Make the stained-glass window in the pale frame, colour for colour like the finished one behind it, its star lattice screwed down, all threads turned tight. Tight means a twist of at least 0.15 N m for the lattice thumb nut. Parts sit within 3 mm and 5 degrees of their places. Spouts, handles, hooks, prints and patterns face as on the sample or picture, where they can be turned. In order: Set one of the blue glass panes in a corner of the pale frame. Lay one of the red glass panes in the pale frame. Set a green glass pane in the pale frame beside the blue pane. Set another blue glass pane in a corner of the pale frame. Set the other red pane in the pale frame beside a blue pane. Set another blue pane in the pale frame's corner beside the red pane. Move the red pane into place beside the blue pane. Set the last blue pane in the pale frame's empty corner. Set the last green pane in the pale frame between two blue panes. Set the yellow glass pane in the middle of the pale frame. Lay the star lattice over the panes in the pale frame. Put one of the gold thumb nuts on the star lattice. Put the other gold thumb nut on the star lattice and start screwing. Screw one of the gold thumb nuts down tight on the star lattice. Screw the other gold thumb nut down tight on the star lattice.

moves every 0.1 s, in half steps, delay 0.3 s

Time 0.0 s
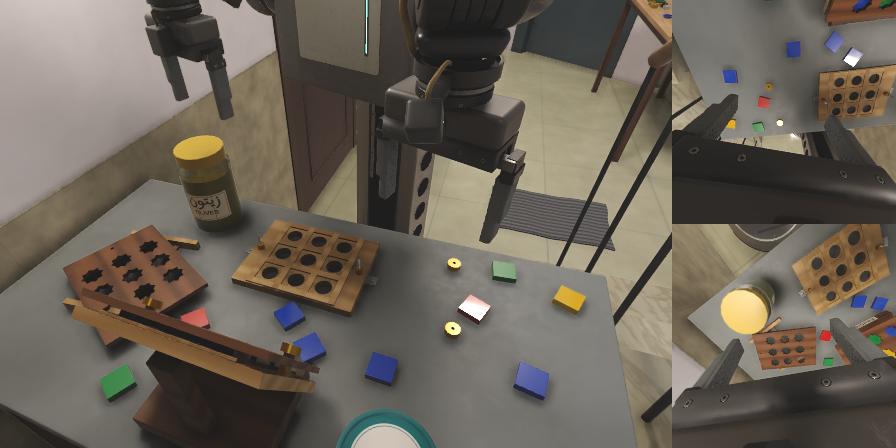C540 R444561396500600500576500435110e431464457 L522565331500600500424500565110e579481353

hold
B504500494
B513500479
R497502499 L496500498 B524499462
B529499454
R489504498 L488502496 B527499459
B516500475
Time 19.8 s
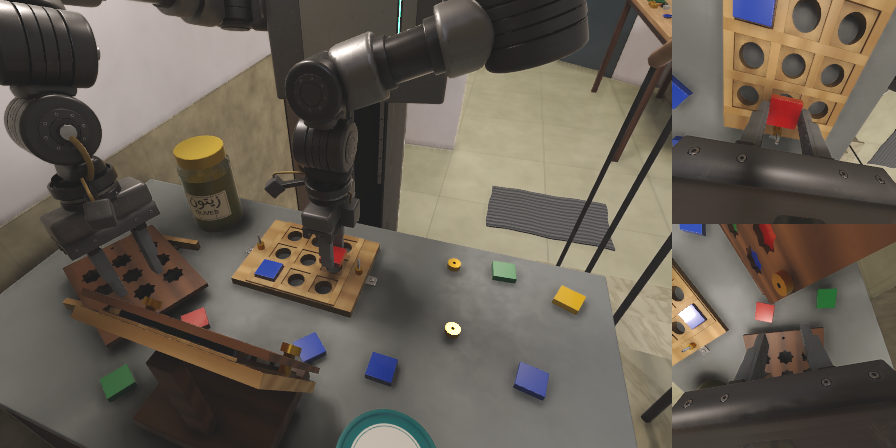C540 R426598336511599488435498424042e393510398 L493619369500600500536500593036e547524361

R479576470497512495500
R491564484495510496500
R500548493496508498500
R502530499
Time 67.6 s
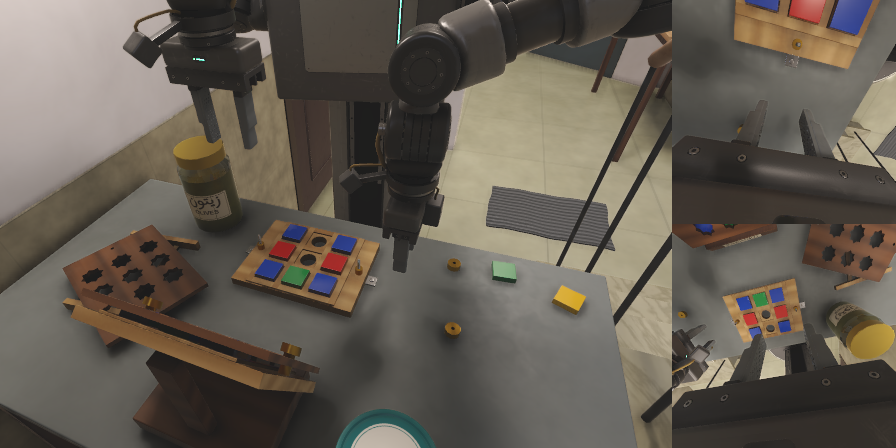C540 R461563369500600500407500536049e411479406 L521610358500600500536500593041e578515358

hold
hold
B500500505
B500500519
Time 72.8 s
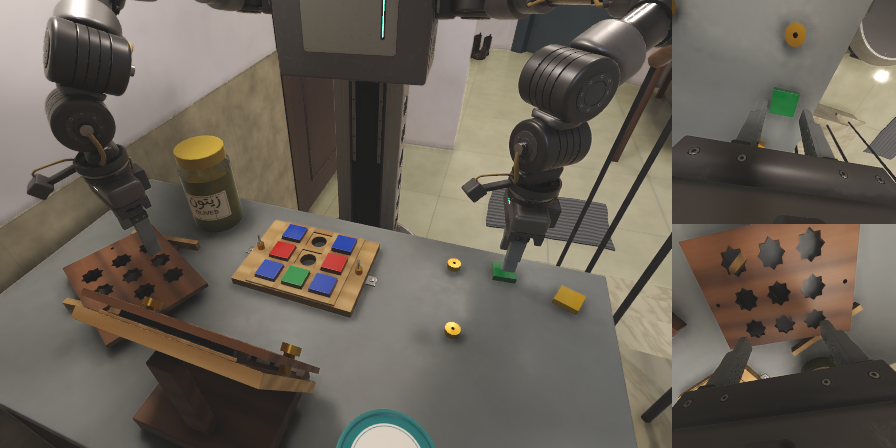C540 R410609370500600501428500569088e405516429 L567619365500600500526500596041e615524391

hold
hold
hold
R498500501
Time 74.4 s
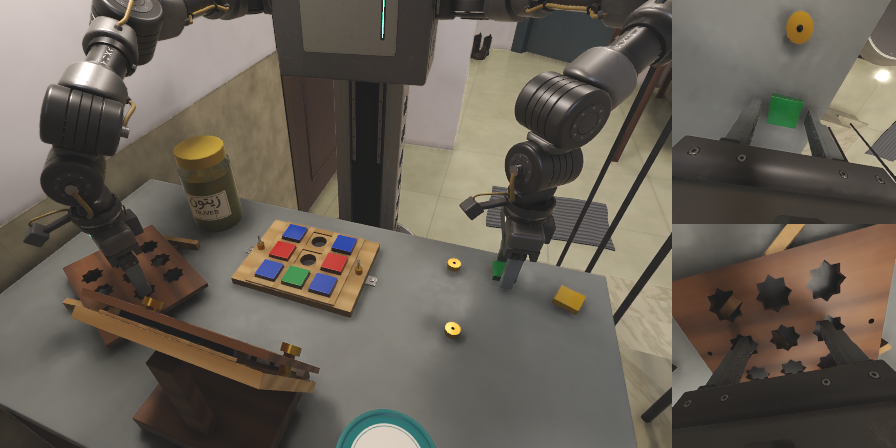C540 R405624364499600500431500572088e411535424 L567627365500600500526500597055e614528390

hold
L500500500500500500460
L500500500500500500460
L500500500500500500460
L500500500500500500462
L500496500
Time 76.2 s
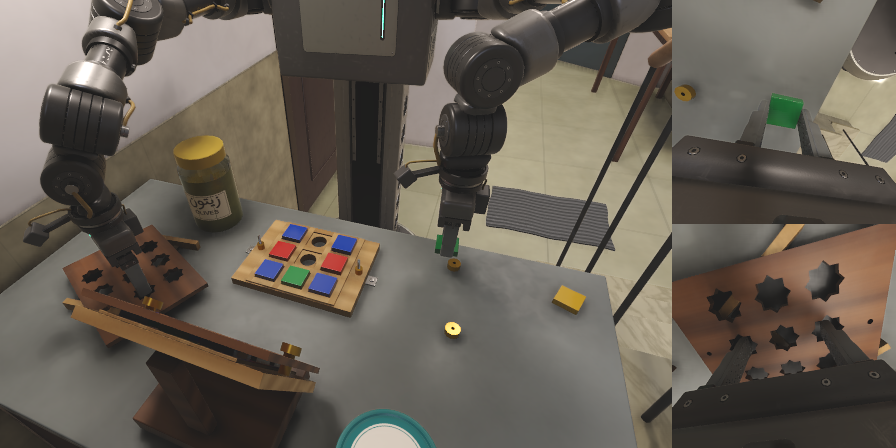C540 R405624364499600500431500572088e411535424 L540616372500600500529500596036e593521383

L395498527e398502498
L395500527500504500500e402504502
L396500526499504503500e404504509
L401502525499504503500e409508512
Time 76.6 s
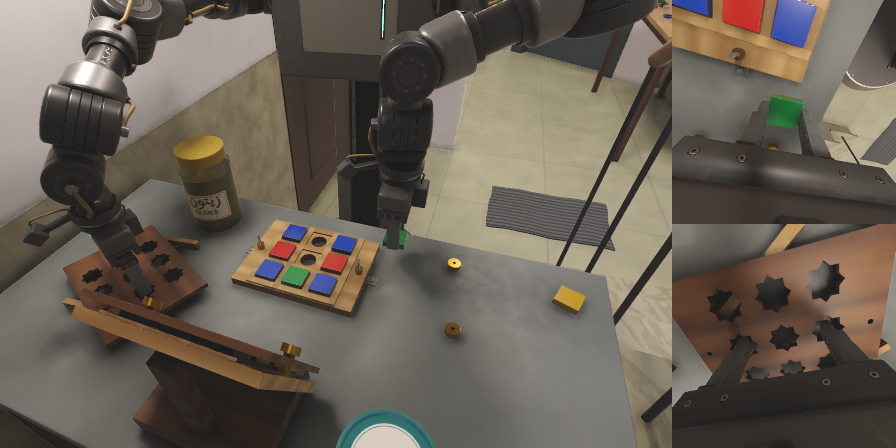C540 R405624364499600500431500572088e411535424 L518616377500600500532500595036e573521380

L413504522500504500500e415510515
L432508518e434508514
L453512513
L473516507
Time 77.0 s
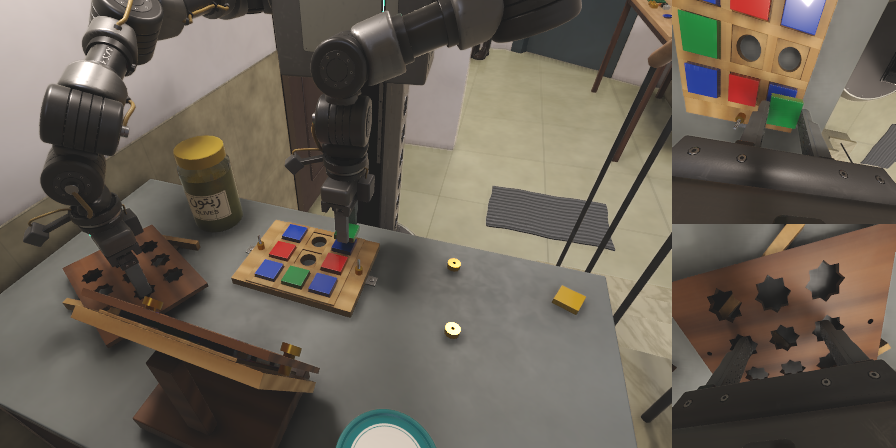C540 R405624364499600500431500572088e411535424 L497616382500600500535500594036e552522382

L490512502
hold
hold
hold
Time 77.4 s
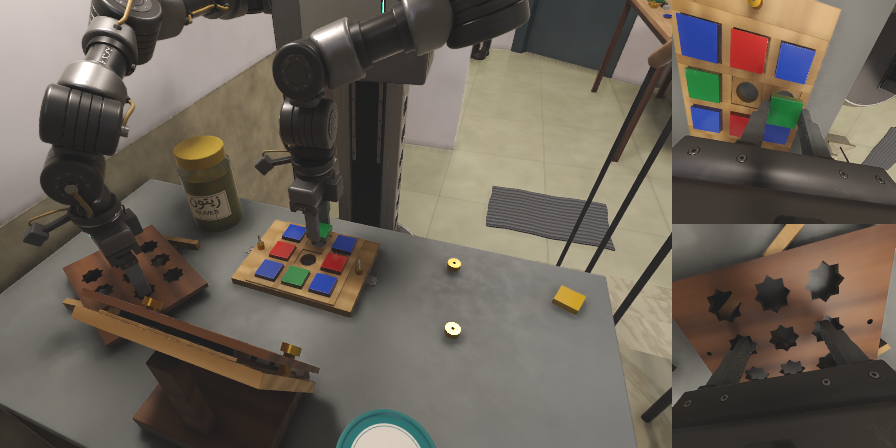C540 R405624364499600500431500572088e411535424 L486618385500600500536500593036e541524384

L500504500
L500512500498502501500
L500516500
L502516499
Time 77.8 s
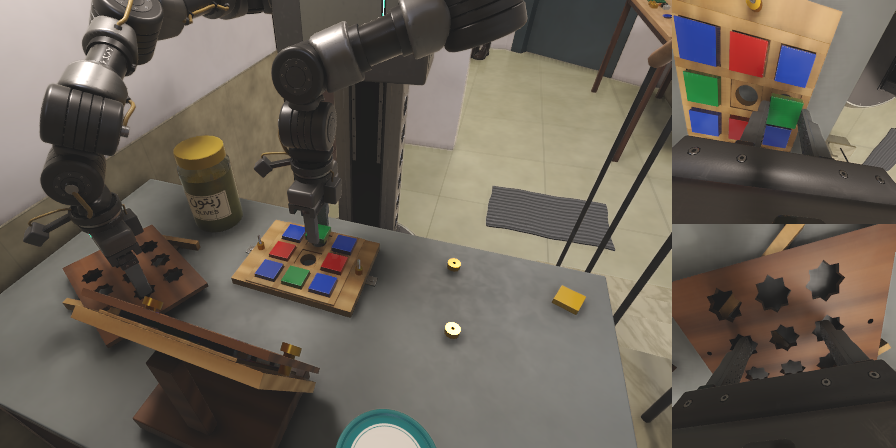C540 R405624364499600500431500572088e411535424 L486620385500600500535500593036e541525384

L500512500
L500510500
hold
hold
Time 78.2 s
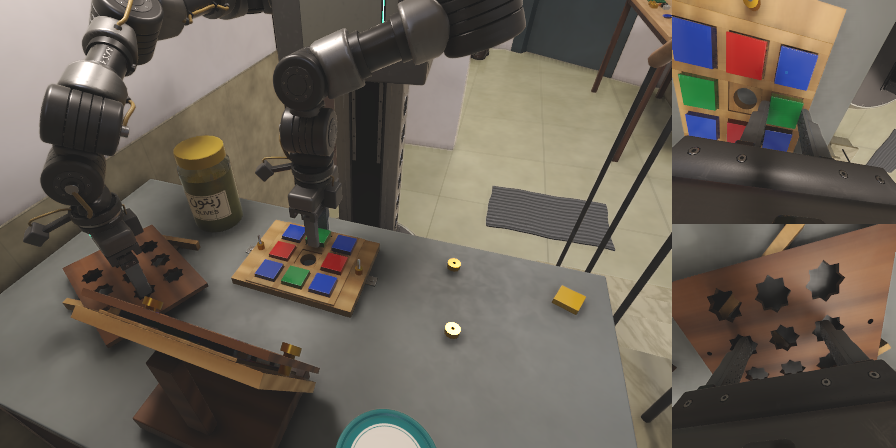C540 R405624364499600500431500572088e411535424 L486622385500600499536501593036e541527384

hold
L501502502500500500512
hold
hold
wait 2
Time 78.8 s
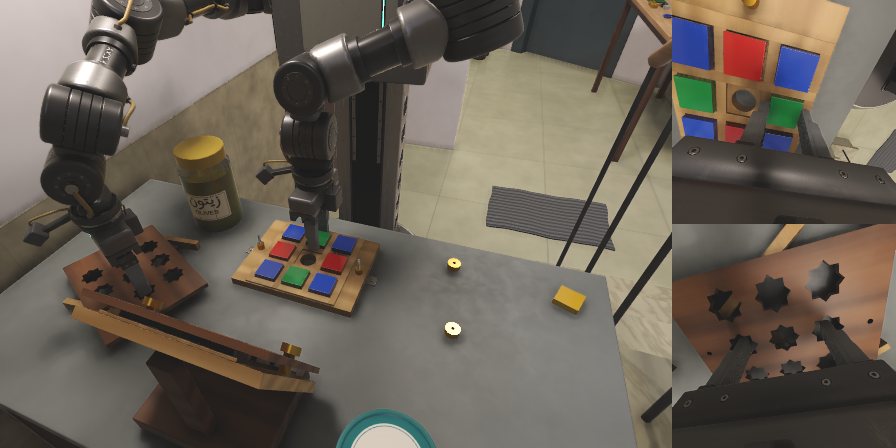C540 R405624364499600500431500572088e411535424 L486624385500600500536501593036e541528384

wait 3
L503480498
L514464495
L547464484
L583478472500502500500
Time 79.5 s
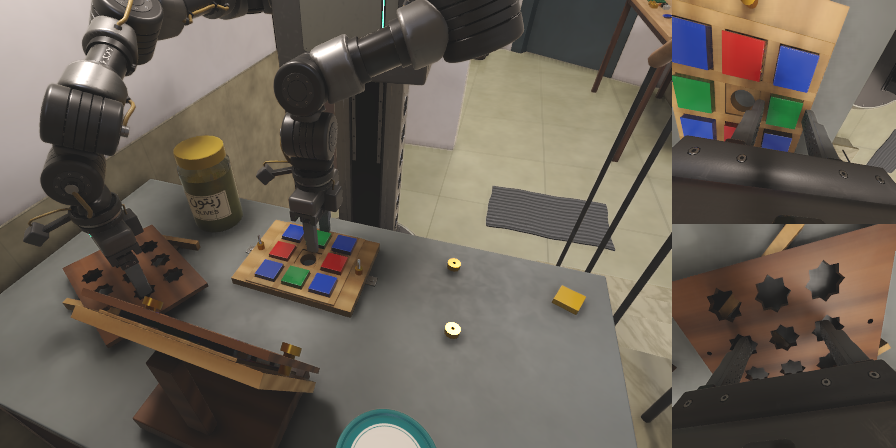C540 R405624364499600500431500572088e411535424 L486624385500600500536500593048e541528384

L607490462501506502500e601480484
L615496459503508501500
L615498459502510499500
L612498461500512500500
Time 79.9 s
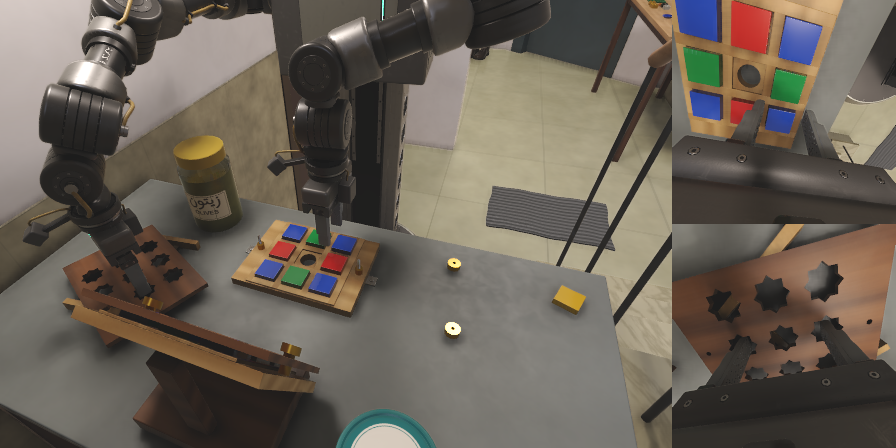C540 R405624364500600500431500572088e411535424 L492618383500600499536501593048e550524382

L614498460500514500500
L615500459500514500500
L614500460499514498500e594492515
L615500459499514498500e590488520
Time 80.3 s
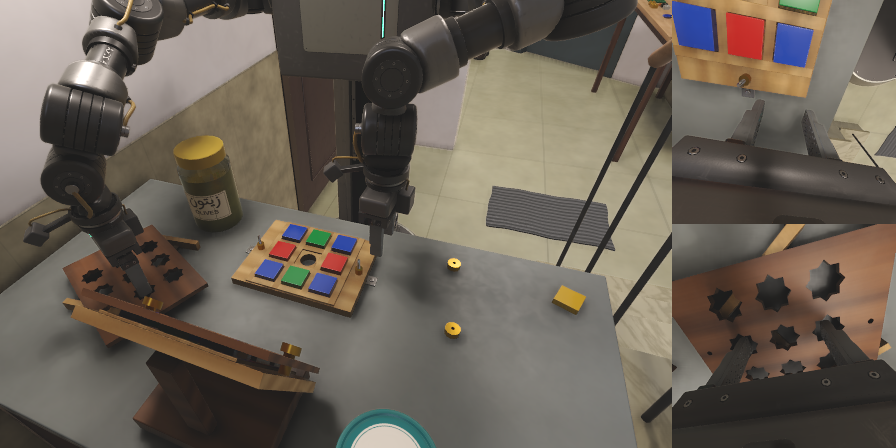C540 R405624364499600500431500572088e411535424 L517617374499600500543500590048e572521380

L614498460500516500500
L612500461500516500500
L614500460500516500500
L612500458499514498500
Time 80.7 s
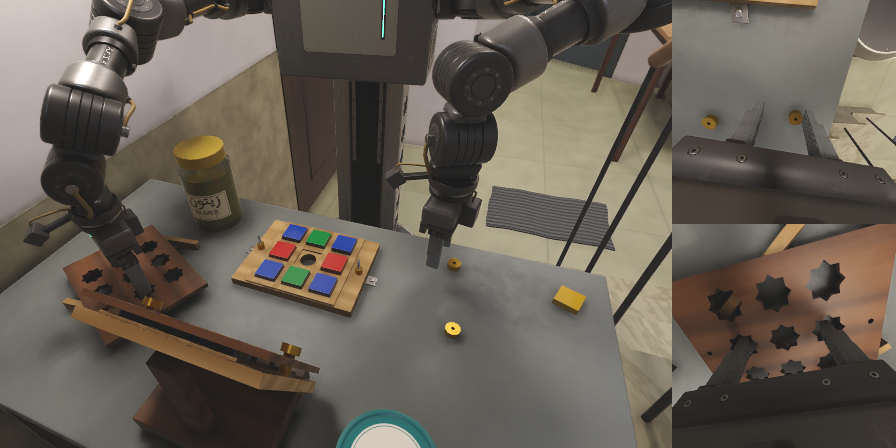C540 R405624364499600500431500572088e411535424 L541617365499600500552500585048e592520383

L611500460499512498500
L607502462499512498500e557516526
L595504468500510500500
L581506473500508500500
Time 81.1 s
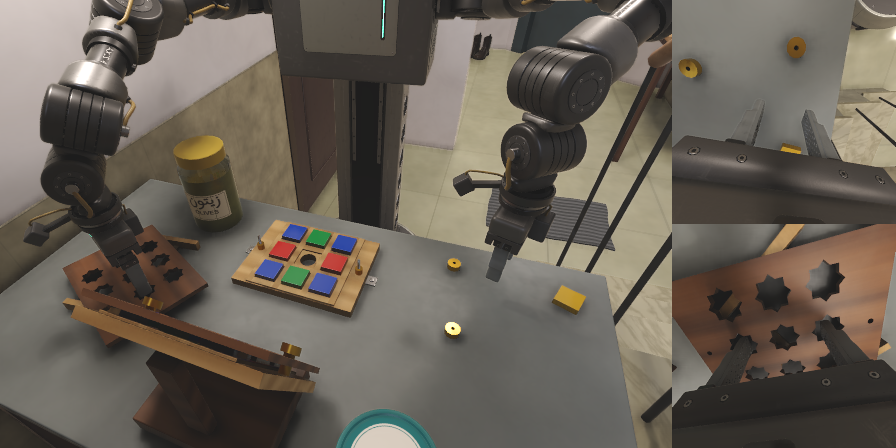C540 R405624364499600500431500572088e411535424 L564617357499600500561500579048e609520389

L557508480499506498500
L535508488499504498500
L515506494
L505502497
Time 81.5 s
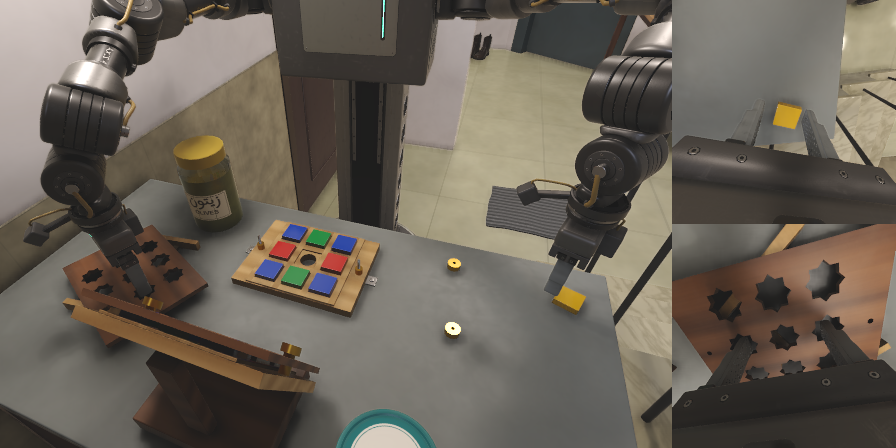C540 R405624364499600500431500572088e411535424 L583618350499600500566501575048e619523394

hold
hold
hold
L499518503500500500507
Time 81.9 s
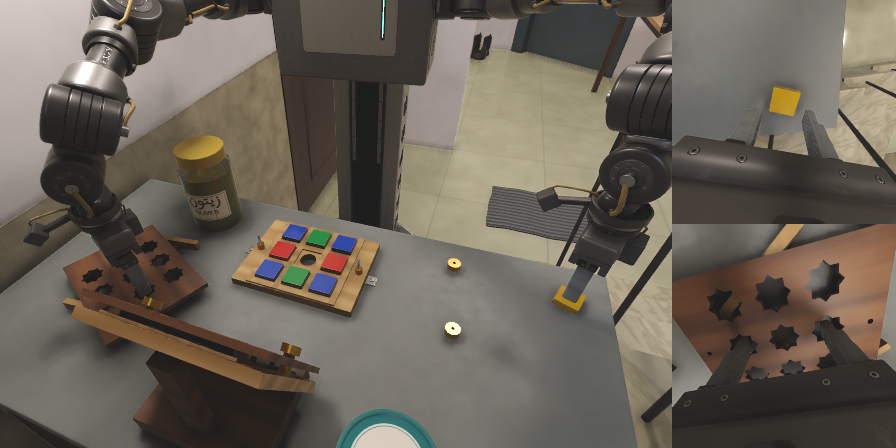C540 R405624364499600500431500572088e411535424 L588619349500600500568500573048e620524394

L499536503e499528496
L501542502e499534496
L500534500
L500518500
hold
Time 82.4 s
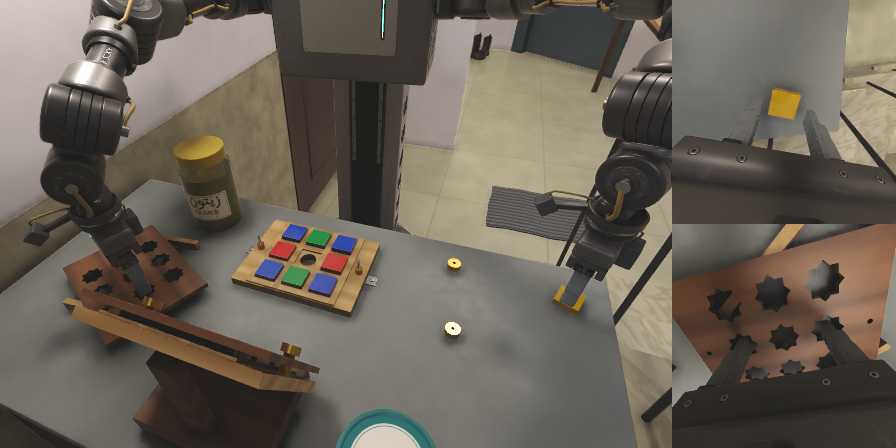C540 R405624364499600500431500572088e411535424 L588623349500600500568500573055e620526394

hold
hold
hold
L500500500500500500460
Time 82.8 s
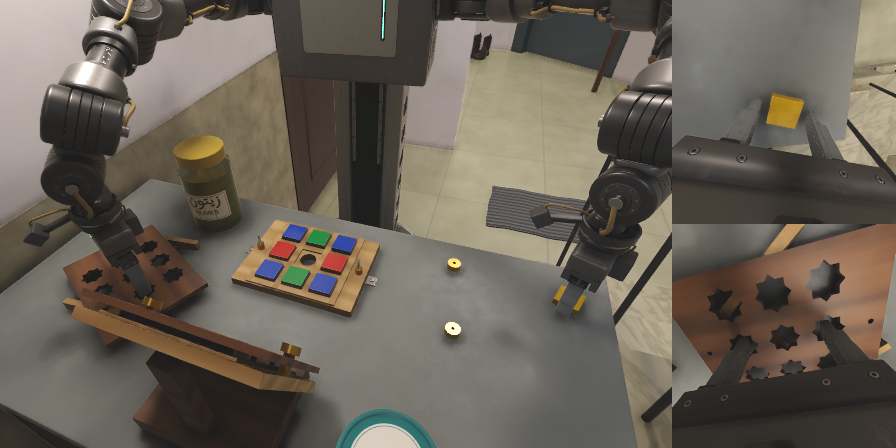C540 R405624364499600500431500572088e411535424 L588627349500600500568500573055e620530393

L500500500500500500460
L500500500500500500460
L501500502500500500460
L499500503500500500490
L500500500500500500490
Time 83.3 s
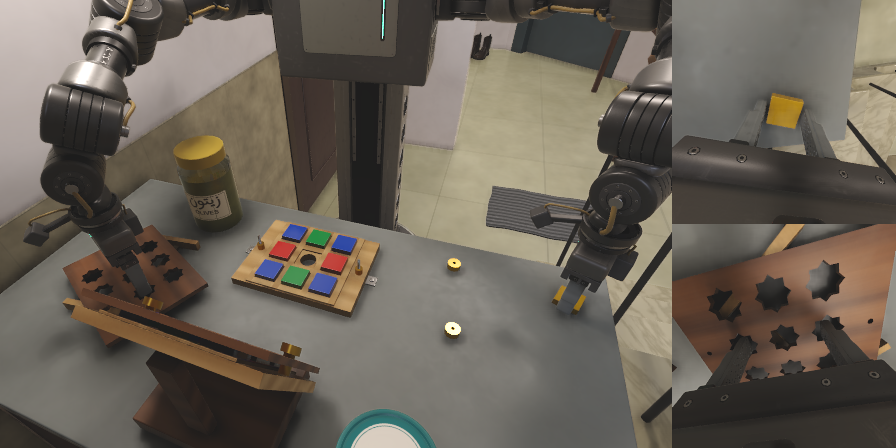C540 R405624364499600500431500572088e411535424 L588627349500600500568500574038e620530393

L498488501500500500490
L497468499
L483446504
L461428510500498500500
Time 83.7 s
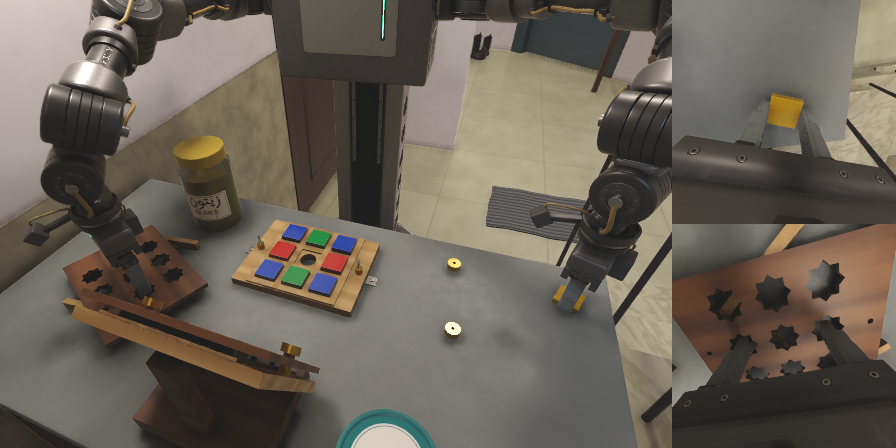C540 R405624364499600500431500572088e411535424 L588627349500600500568500574036e620530393

L431430516502496499500
L404446520502494499500
L391472525502492499500
L385488527500490500500e438488470
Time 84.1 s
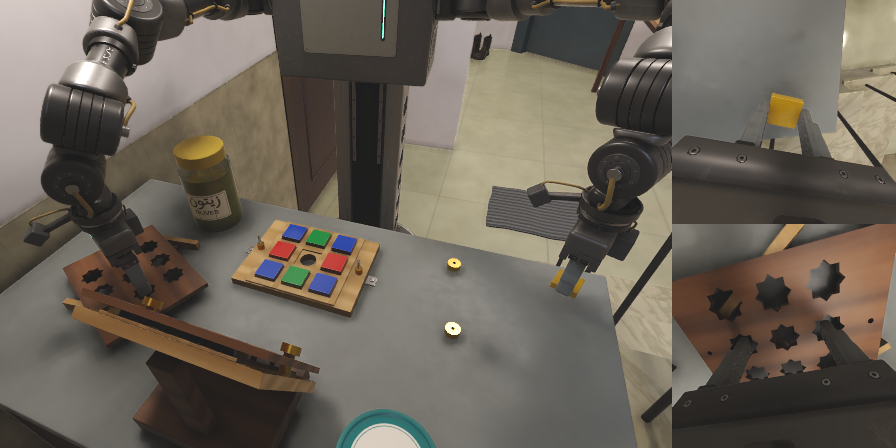C540 R405624364499600500431500572088e411535424 L583616350499600499567501574036e620525394

L383496528500488500500e427490468
L385498527501488502500e422498469
L383500528501488502500e416488473
L382500526501486502500e406480477
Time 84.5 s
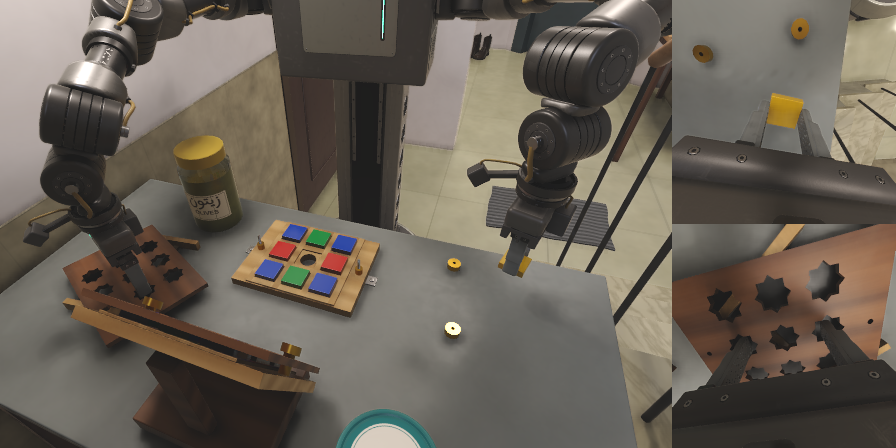C540 R405624364499600500431500572088e411535424 L561611355500600500562500578036e609521389

L385500527500486500500
L385498527500486500500
L387500527500486500500
L386500526498486501500
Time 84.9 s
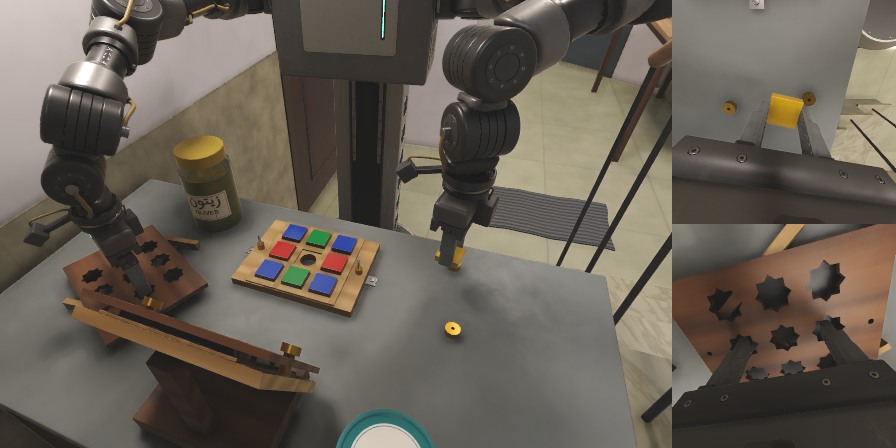C540 R405624364499600500431500572088e411535424 L537611360500600500555500584036e592518383

L385500527498486501500
L385498527500488500500e394502505
L385502527500488500500e389504512
L388506524500490500500e397510516
